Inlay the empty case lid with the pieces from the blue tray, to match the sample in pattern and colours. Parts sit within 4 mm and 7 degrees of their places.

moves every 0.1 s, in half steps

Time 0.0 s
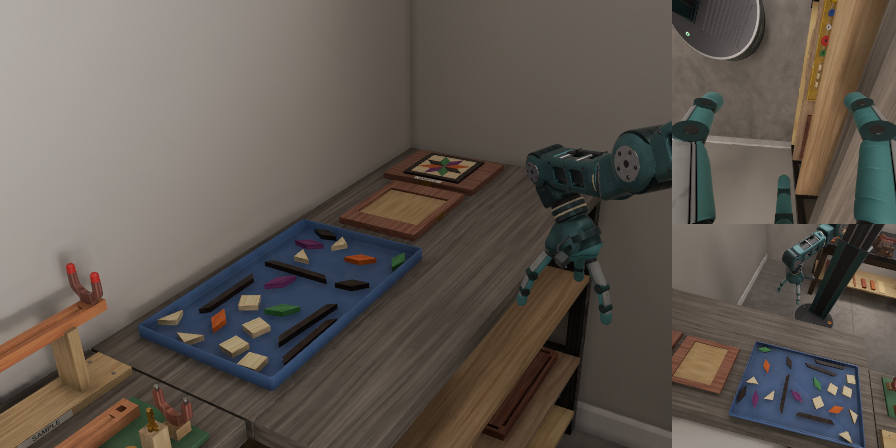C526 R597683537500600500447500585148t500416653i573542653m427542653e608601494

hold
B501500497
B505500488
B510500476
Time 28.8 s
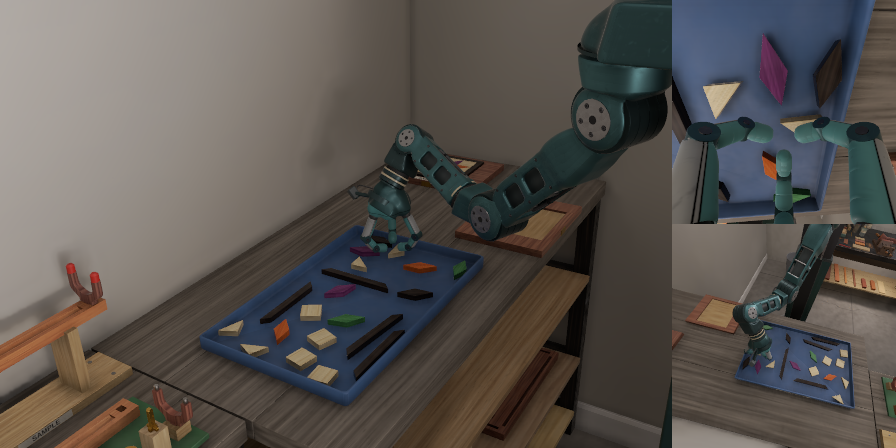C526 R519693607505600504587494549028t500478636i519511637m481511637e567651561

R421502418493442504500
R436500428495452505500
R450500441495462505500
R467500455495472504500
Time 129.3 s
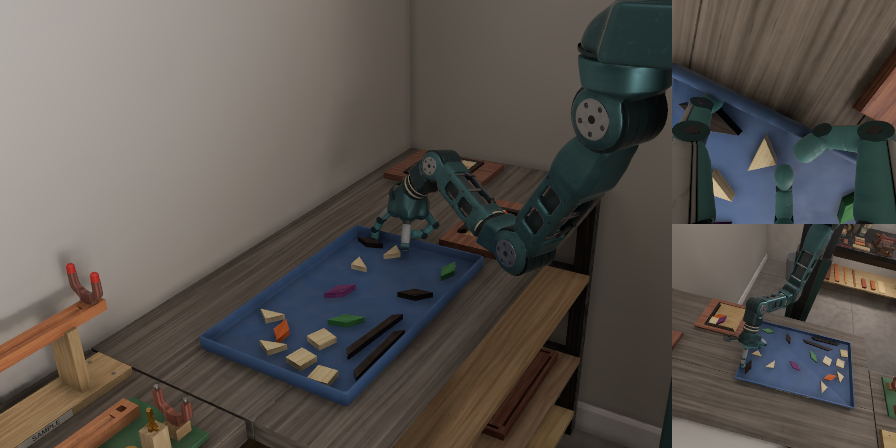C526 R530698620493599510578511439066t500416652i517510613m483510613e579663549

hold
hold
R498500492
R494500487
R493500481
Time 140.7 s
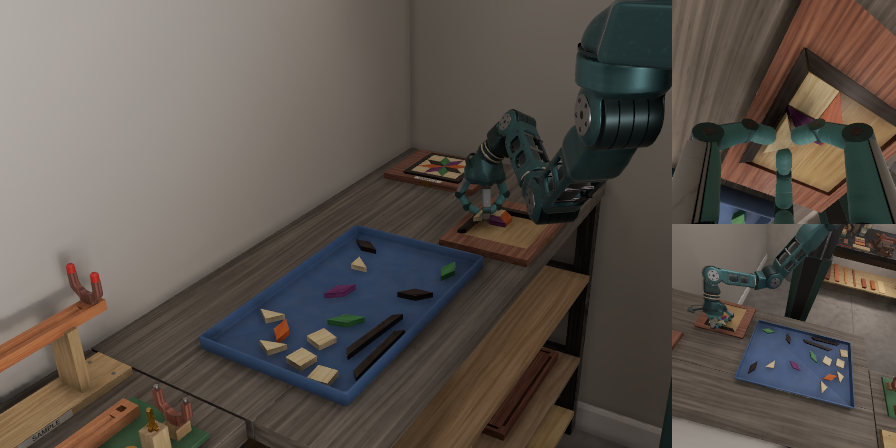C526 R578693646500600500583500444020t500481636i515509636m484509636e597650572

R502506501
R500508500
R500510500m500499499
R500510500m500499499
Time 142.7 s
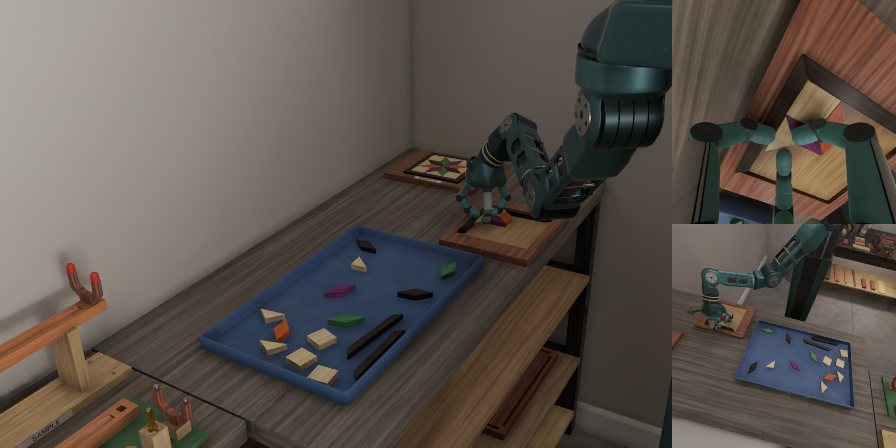C526 R579696647500600499583500444023t500480636i517510636m483510636e597649573

hold
hold
R500498500
R500494500
R496488499
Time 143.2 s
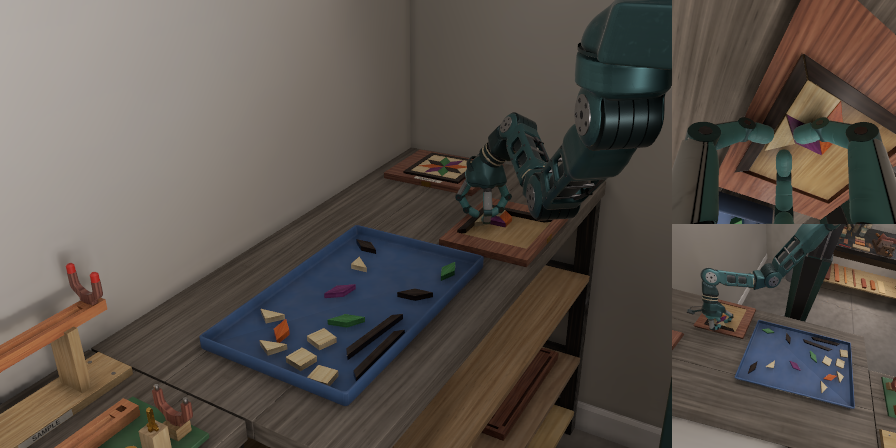C526 R579695647500600499583500444026t500479636i518510636m482511636e597649573

R485484500500498500500
R467482501502496499500i501501501
R446484499504494499500t500499501
R426486494504492501500
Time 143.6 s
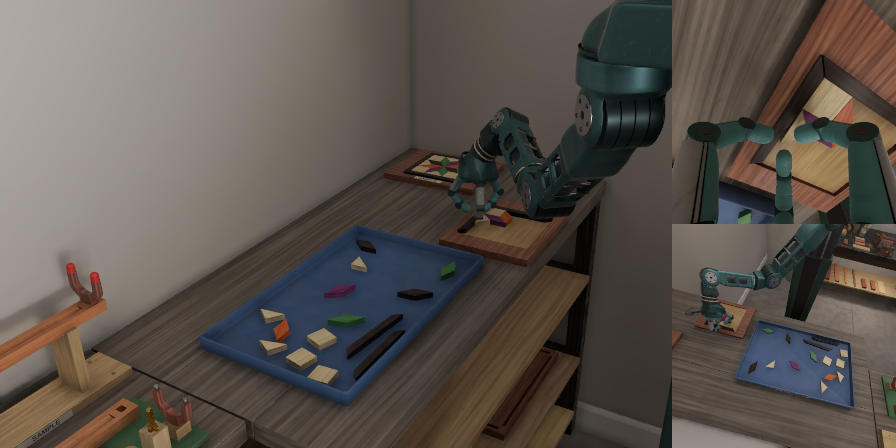C526 R572692647500600500585500447027t500478636i519511636m482511636e594648573

R406488489502490501500m499500500
R391488483502488501500
R383488475502486499500
R378490466502486501500
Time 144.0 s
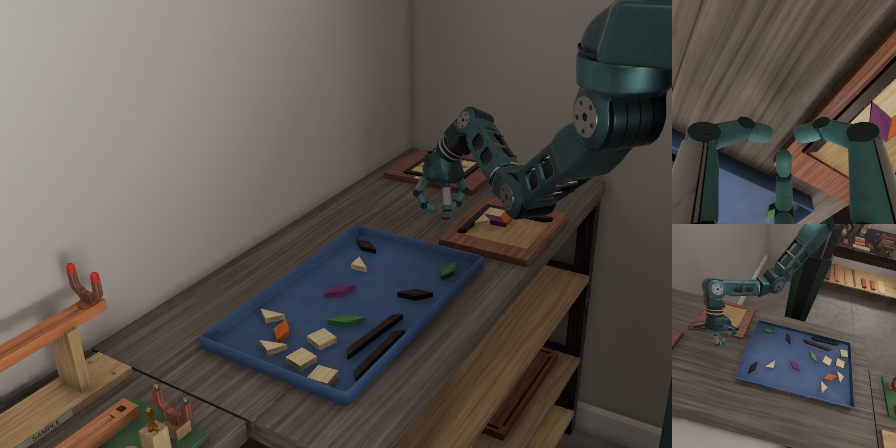C526 R550689644500600502589501454028t500478637i519511637m481511636e583647573

R379490459502486501500
R381492452502486501500
R383492446502484501500
R388494440501484502500
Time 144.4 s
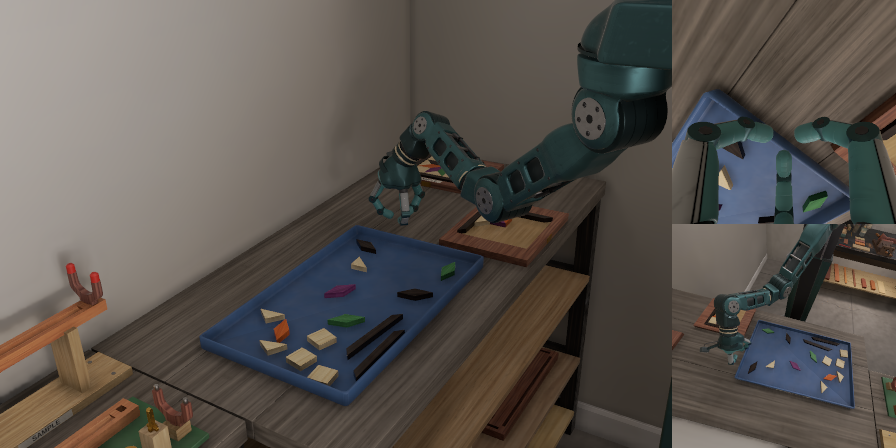C526 R528688636499600503593502463028t500478637i519511637m481511636e571646569

R390496433501486502500
R393498428501486502500
R397500423501486502500
R402500417499486502500
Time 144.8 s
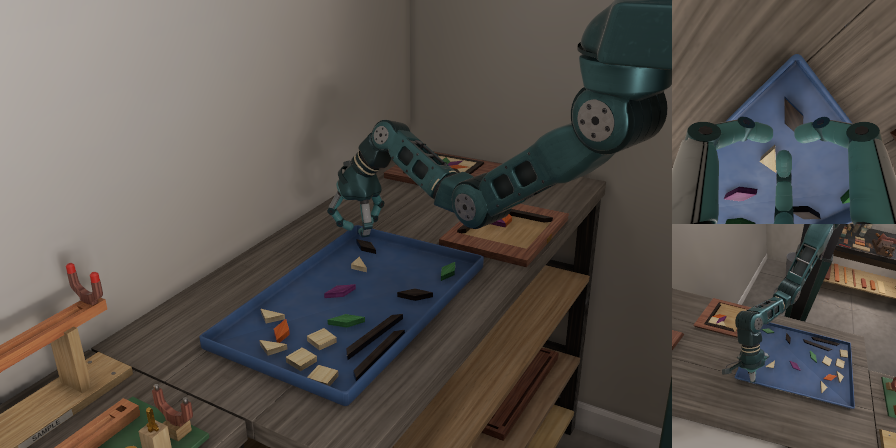C526 R504687621498600504596503473028t500478637i519511637m481511636e560645562

R407502412498484501500
R412502406500484500500
R415502403500486500500
R420504400498486501500
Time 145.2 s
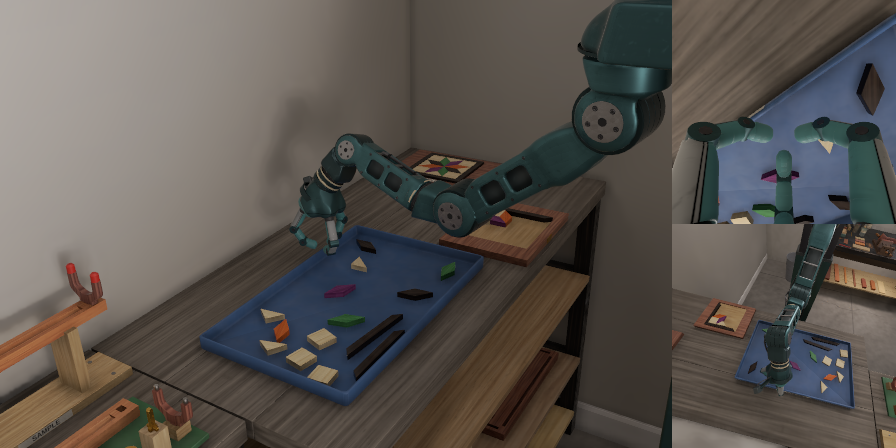C526 R482688600498600503599503485028t500478637i519511637m481511636e550645554

R427506396498484501500
R432508392498484501500
R438510389498486501500
R447510392498486499500
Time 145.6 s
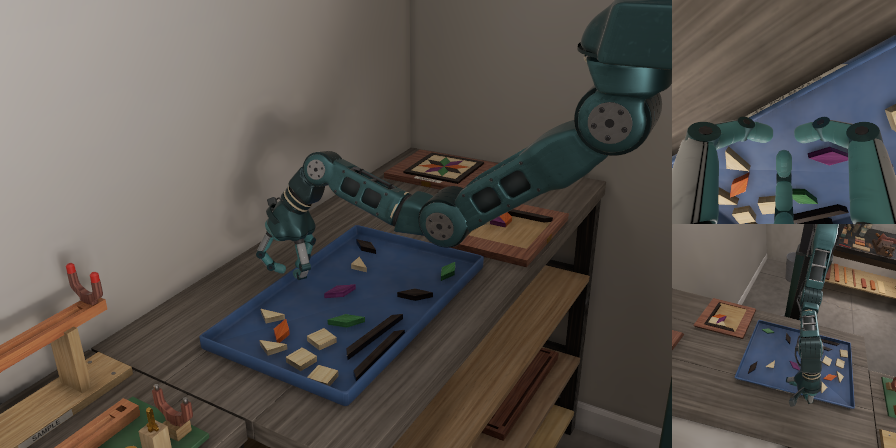C526 R469689580497600502600503495028t500478637i519511637m481511636e543644544

R457512400498488499500
R466510414498490499500
R476510430498490499500
R485508448499492498500
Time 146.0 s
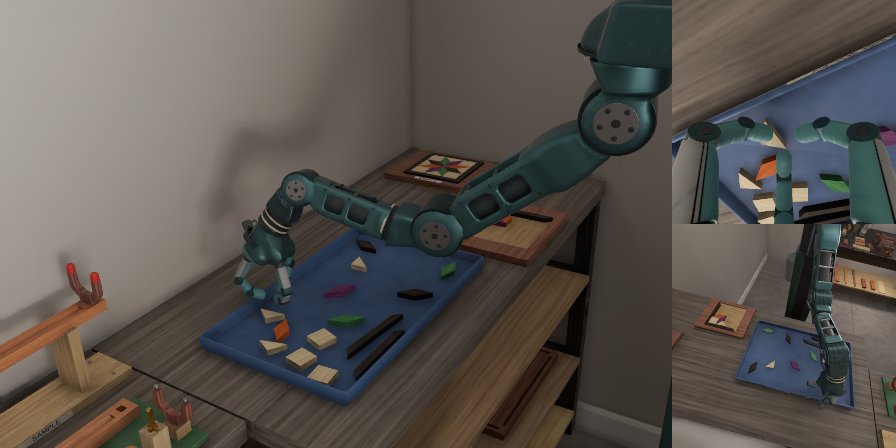C526 R460692558499600500600501504028t500478637i519511637m481511636e539644535

R492508463499496498500
R496506478
hold
hold
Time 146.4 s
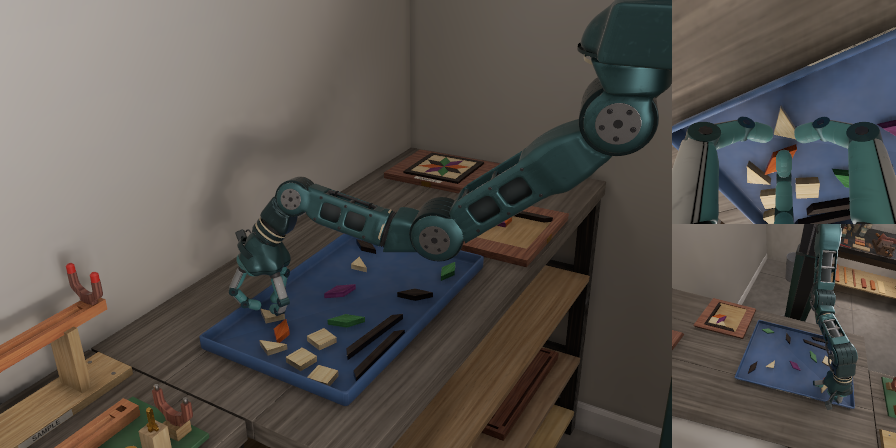C526 R459693553500600500600500506028t500478637i519511637m481511636e538644533

R500500500
R500500500
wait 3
R500512500500498500500
R500524500500496500500
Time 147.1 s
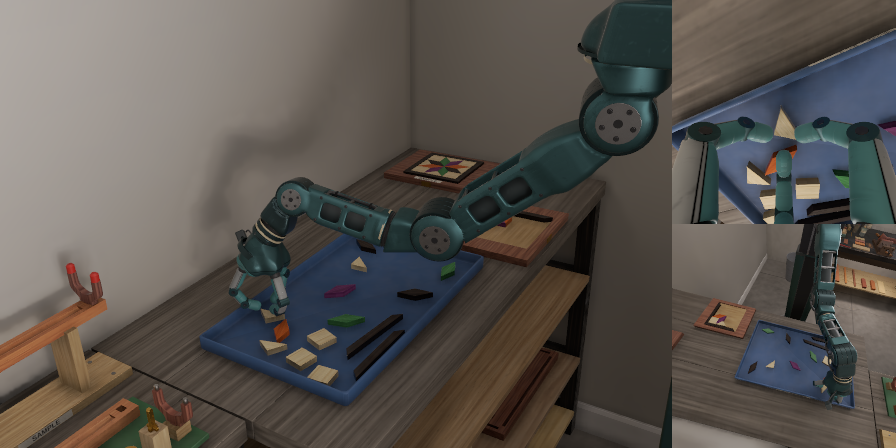C526 R458694553500600500600500507028t500478637i519511637m481511636e538644533

R500526500
R500518500
R500510500
R500506500
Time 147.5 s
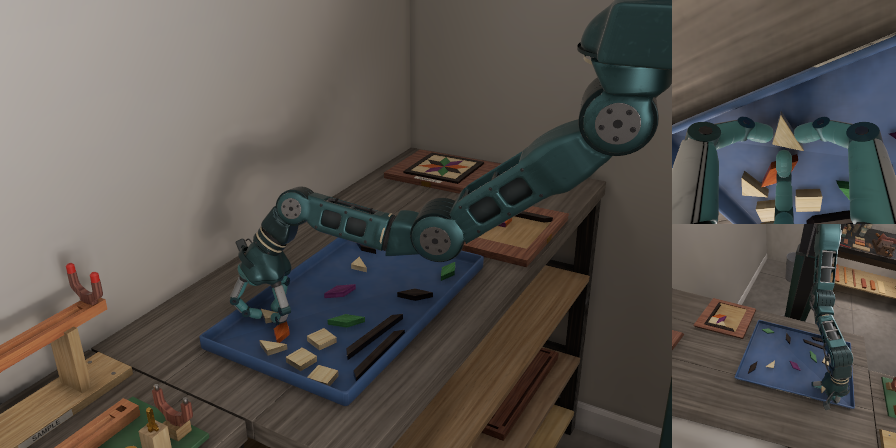C526 R459698553500600500600500508028t500478637i519511637m481511636e539644533

hold
hold
hold
Rt500506500i496497500m504498501
hold
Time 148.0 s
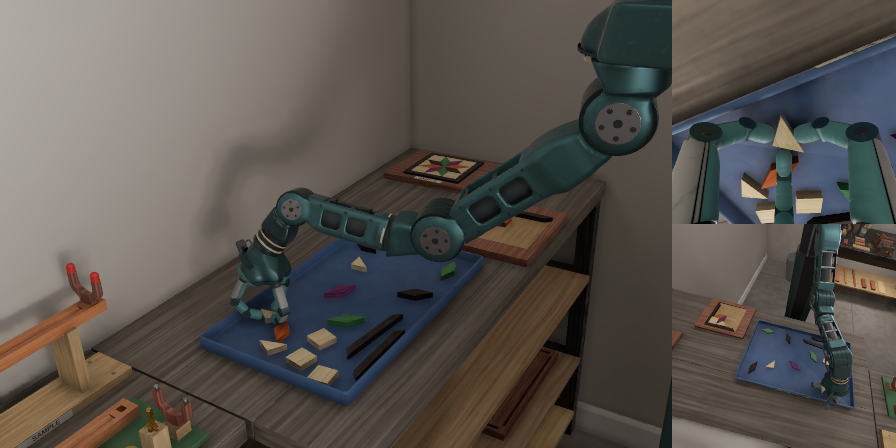C526 R458698553500600500600500508024t500480637i517510637m482510637e539644533

Ri495497500m504498500
Ri498499500
Rt500500498i498499498m501499498
hold
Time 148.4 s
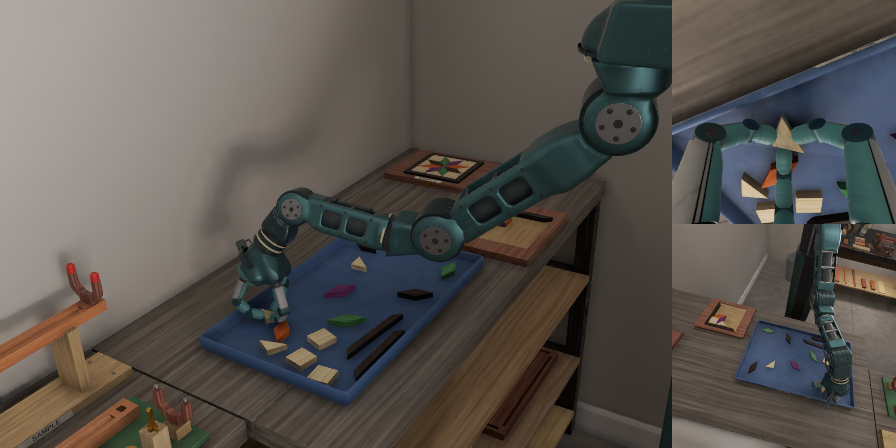C526 R459698553500600500600500508020t500482637i516509637m484509637e539644533

Rt500500499
Ri499499499m501499499
R500498500
R500486500
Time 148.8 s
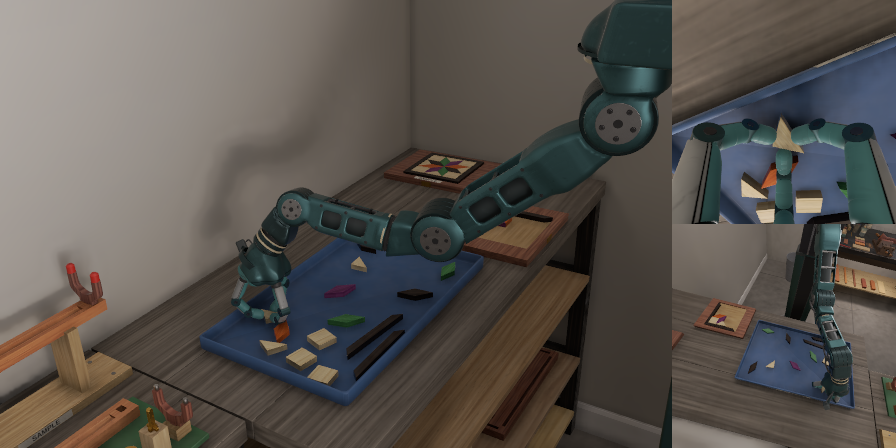C526 R459698553500600500600500508020t500482636i515509636m484509636e539644533

R500472500
R500462500
R501460502
R504472513
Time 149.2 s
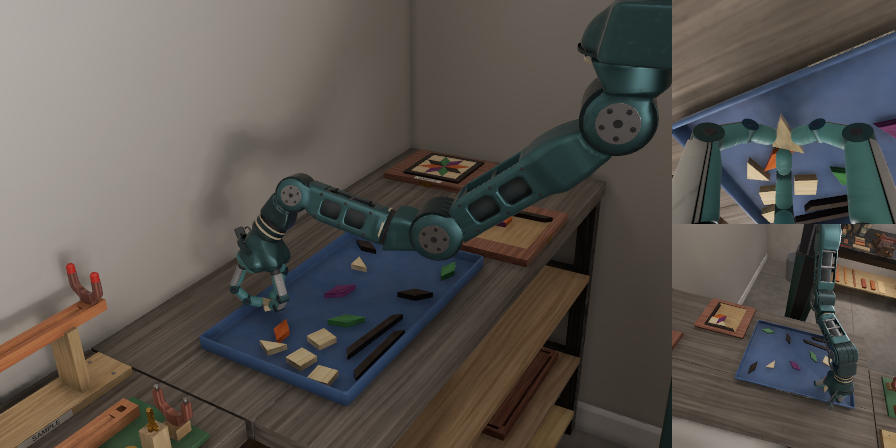C526 R459690553500600500600500508020t500482636i515509636m484509636e538644533

R511488530499502498500
R520498548501502496500m501499500
R526500563501502496500
R537502581501504496500
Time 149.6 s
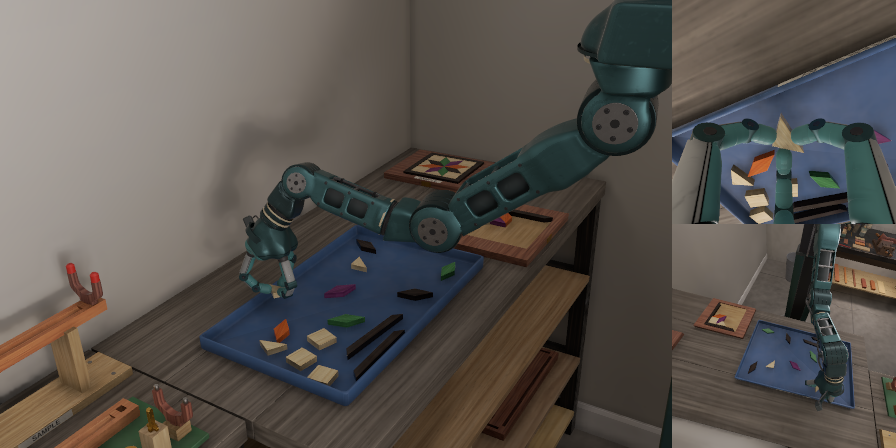C526 R463690564502600500600498506020t500482636i515509636m484509636e539643538

R547502595503504495500m501499499
R558500604503504495500i500499500m501499499
R566500608501504496500i500499500m501499499
R572500609501504496500i500499500
